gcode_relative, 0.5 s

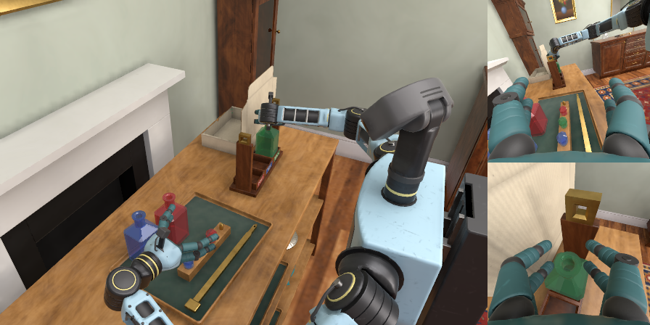R 594 -618 200, 28 -79 -54, -94 -34 0, 48, tips 19 -32 131, 19 32 131, -19 31 131, -19 -32 131. L 510 121 277, -11 -99 -8, -97 12 -21, 112, tips 19 66 131, 19 -66 131, -19 -66 131, -19 66 131. Base. Camera 133 666 937, 33 -75 -58, -91 -42 2

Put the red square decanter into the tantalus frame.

T1 G91 G1 X-4.1 Y26.6 Z45.3 A-0.1 B0.1 C5.2 S47.5
